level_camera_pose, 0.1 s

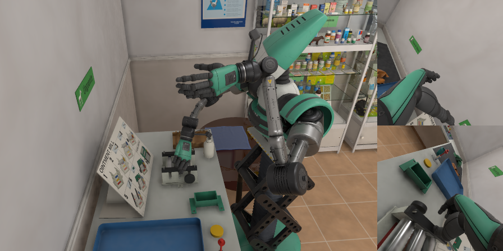R -55 875 1007, -37 93 -3, 7 -1 -100, 18, tips 12 23 124, 15 69 125, 7 43 74, -10 40 66, -21 39 59. L -3 313 775, -90 11 43, 43 -4 90, 96, tips 15 12 123, 21 -106 124, 4 -106 125, -13 -107 122, -28 -104 102. Base. Camera 986, -1 53 85, 100 2 0
R486719502463593497507499400018t500500500i500500500m500500500r500500500l500500500 L499578444410511543543496590096t500500500i500500500m500500500r500500500l500500500 B500500500

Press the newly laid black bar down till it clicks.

R486724502463593496507499400016t503502500i500499500 L500578444410511543543497590096
